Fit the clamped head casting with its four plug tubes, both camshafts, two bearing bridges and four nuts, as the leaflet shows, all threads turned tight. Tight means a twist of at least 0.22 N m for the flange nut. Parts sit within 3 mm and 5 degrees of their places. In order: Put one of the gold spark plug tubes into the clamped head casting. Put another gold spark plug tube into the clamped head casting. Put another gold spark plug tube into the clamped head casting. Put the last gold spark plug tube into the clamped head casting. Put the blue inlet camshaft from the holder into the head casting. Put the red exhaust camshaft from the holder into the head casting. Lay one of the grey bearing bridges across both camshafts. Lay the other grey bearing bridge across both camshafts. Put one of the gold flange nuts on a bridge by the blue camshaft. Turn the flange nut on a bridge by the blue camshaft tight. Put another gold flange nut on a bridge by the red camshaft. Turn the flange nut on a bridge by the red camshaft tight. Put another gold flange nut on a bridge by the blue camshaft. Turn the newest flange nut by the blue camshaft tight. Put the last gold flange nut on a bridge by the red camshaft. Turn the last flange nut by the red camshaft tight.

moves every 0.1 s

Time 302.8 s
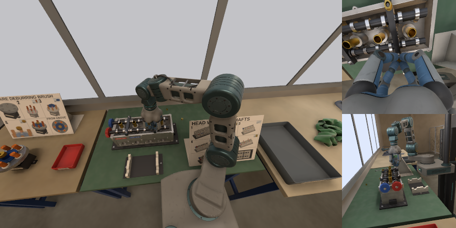C550 R477638341500600500566500425009t500486657i514500657m500514657r488500657e538553308 E494549

Rm502484491
Rm502484491
Rt501510495m502484491
Rt501510495m502484491r512500494
Rt501510495m503484491
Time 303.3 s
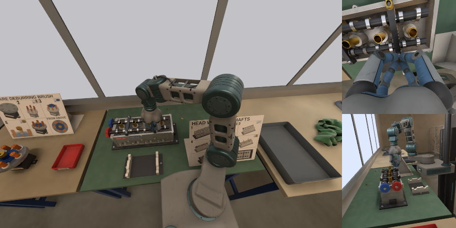C550 R476638341500600500567500426009t500486657i514500657m500514657r488500657e538553308 E494549

R500500500500499500500m503484491
R500502500500495500500m503484491
R500504500499492500500t501510495m503484491
R500506500499493500500t501510495m503484491
R500507501t501510495m503484491
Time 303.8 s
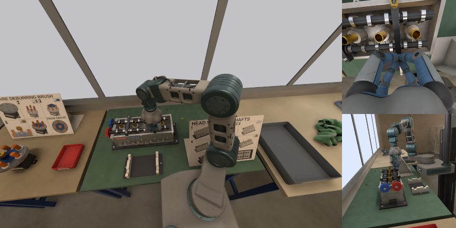C550 R476640341500600499573500432009t500486657i514500657m500514657r487500657e537554308 E494549

R500506500500499500500t501510495m503484491
R500505500t501510495m503484491
R500503500t501510495m503484491
R500502500500504500500t501510495m503484491
R500502500500523500500m503484491
